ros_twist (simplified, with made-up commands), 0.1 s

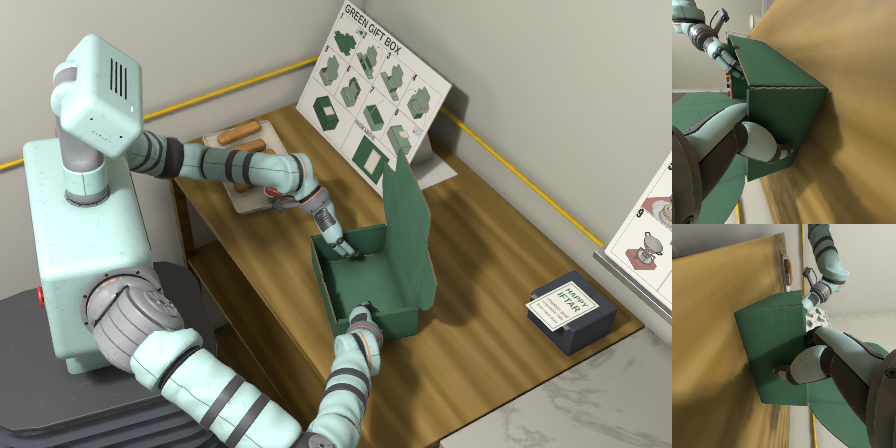R 476 -94 43, 60 22 -77, -5 97 24, 7, tips 14 38 103, 17 58 103, 3 58 103. L 503 148 27, 58 5 -81, 1 100 7, 5, tips 8 -37 103, 17 -54 104, 4 -55 104. Base. Camera 65 -1131 1372, 22 69 -69, 95 -32 -2

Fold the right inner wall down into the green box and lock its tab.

right_twist: {linear: {x: 0.000, y: 0.000, z: 0.000}, angular: {x: 0.00, y: 0.00, z: 0.00}}
right_gripper: {position: 0.000}
right_thumb: {thumb_x: 0.003, thumb_y: 0.008, thumb_z: -0.014}
right_index: {index_x: 0.000, index_y: 0.000, index_z: 0.000}
right_middle: {middle_x: 0.000, middle_y: 0.000, middle_z: 0.000}
left_twist: {linear: {x: 0.000, y: 0.000, z: 0.000}, angular: {x: 0.00, y: 0.00, z: 0.00}}
left_gripper: {position: 0.000}
left_thumb: {thumb_x: 0.000, thumb_y: 0.000, thumb_z: 0.000}
left_index: {index_x: 0.000, index_y: 0.000, index_z: 0.000}
left_middle: {middle_x: 0.000, middle_y: 0.000, middle_z: 0.000}
cmd_vel: {linear: {x: 0.000, y: 0.000}, angular: {z: 0.00}}
